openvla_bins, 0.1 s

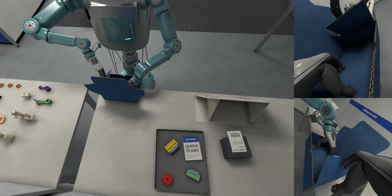R -293 -145 1018, 6 58 81, 53 67 -52, 62, tips 15 8 124, 21 83 125, 4 86 126. L -123 -48 1094, -5 38 92, 74 -61 29, 63, tips 16 -8 125, 21 -85 125, 4 -86 126. Base. Camera 1791, -5 -44 -90

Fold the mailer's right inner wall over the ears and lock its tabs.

132 134 130 132 117 119 168 128 128 128 128 129 129 128 128 128 128 128 128 128 128 128 127 128 128 128 128 128 128 129 129 128 128 128 128
